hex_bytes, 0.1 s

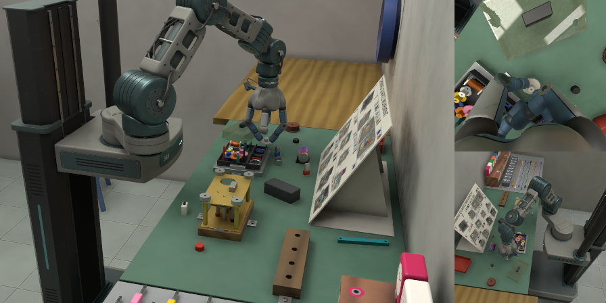R 125 580 1448, 0 100 0, 99 0 -16, 17, tips 0 -15 156, -23 0 98, 0 20 158, -21 0 124. Base. Camera 617, 1 40 92, 100 -2 0

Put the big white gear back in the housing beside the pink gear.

7757CC77B7FE8028A7FD0800800800800800800800800800800800800800800800
